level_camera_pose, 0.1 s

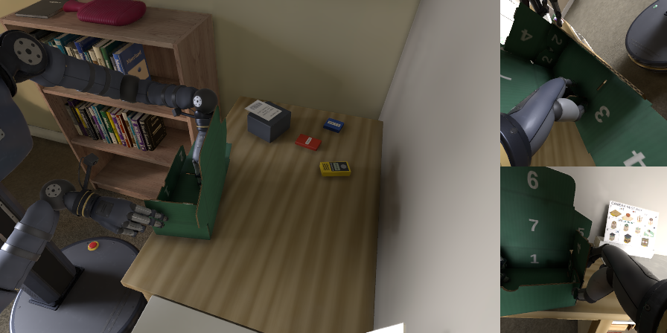R -247 643 452, 64 75 18, 71 -48 -52, 56, tips 15 12 124, 23 86 125, 6 80 125, -10 40 65, -22 39 59. L -135 712 688, 21 97 6, 27 -12 96, 22, tips 18 -56 118, 12 -121 116, 3 -65 121, -13 -81 122, -27 -90 109. Base. Camera 1505, -1 71 70, 100 1 0
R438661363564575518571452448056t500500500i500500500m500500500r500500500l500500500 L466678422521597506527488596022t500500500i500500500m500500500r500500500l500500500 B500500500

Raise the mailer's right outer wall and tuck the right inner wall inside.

R440661364561577517576449460036t500508500i500495500m500498499r500500497l501500497 L466685423520597514527481594008t500499500i506504503m501509498l500499499
